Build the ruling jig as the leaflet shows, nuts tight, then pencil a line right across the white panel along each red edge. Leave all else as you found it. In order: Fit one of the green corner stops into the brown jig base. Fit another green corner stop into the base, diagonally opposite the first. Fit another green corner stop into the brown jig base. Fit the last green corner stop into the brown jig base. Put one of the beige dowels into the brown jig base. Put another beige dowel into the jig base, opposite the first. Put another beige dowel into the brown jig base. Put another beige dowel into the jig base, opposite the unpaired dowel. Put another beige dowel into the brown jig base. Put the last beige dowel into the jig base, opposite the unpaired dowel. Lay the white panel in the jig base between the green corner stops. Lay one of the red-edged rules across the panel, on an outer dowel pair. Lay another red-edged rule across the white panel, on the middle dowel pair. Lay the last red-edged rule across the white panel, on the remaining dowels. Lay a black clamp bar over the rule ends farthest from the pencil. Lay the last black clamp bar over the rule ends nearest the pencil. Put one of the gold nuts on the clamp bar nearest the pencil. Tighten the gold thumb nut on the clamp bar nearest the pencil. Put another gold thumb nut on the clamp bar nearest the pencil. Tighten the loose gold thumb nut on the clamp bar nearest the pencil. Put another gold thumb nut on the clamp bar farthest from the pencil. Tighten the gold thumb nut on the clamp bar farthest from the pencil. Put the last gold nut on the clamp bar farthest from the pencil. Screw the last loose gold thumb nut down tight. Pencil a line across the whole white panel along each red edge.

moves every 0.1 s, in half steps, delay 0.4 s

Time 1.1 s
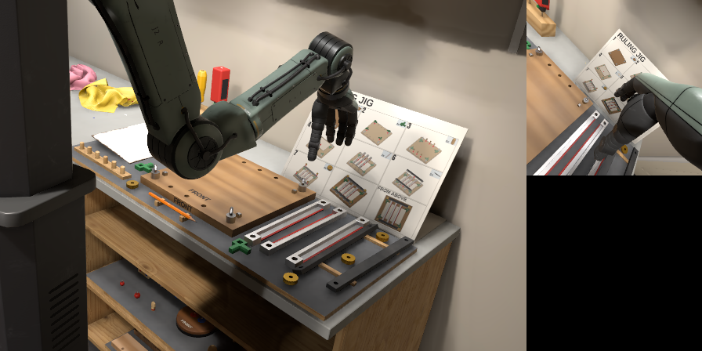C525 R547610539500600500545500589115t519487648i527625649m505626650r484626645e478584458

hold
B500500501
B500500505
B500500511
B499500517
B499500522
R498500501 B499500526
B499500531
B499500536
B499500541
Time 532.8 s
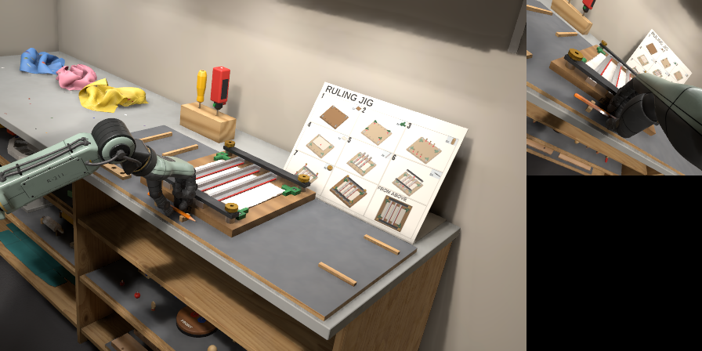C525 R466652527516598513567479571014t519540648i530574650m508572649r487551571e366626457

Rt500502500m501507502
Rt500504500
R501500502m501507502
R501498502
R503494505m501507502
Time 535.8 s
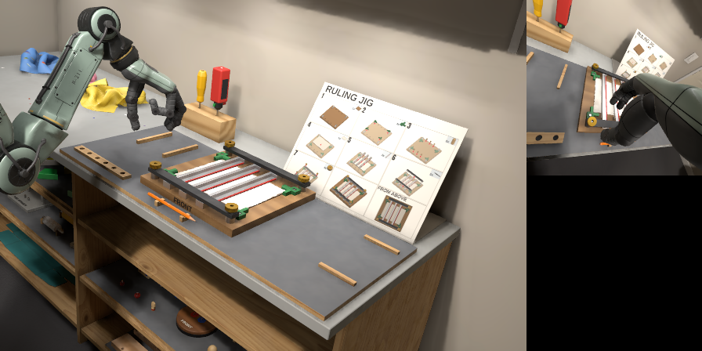C525 R447615558501600500592499539060t520517649i531595650m509596650r487548580e388619491

hold
hold
hold
hold
hold
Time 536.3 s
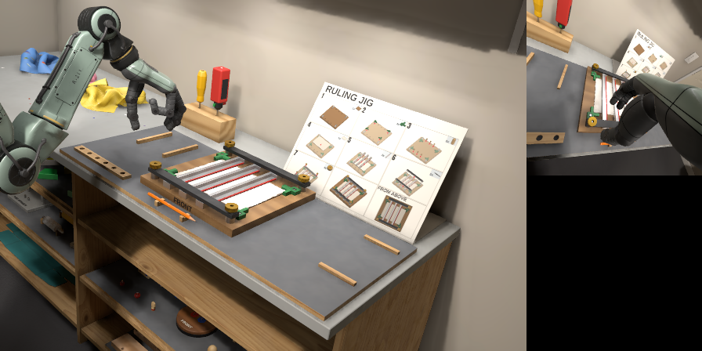C525 R447614558500600501592499540060t520517649i531595650m509596650r487548580e389619491

hold
hold
hold
hold
hold
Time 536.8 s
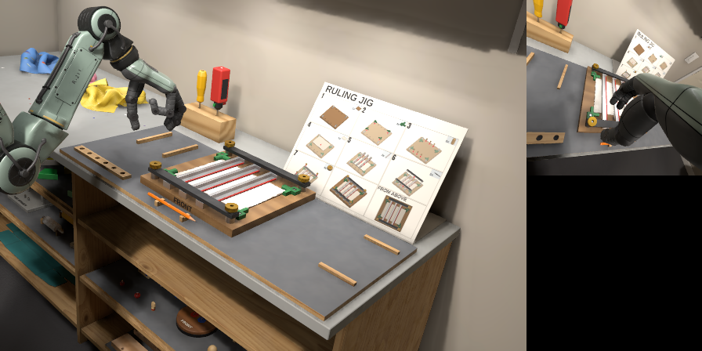C525 R447614558500600501592499540060t520517649i531595650m509596650r487548580e389619491

done
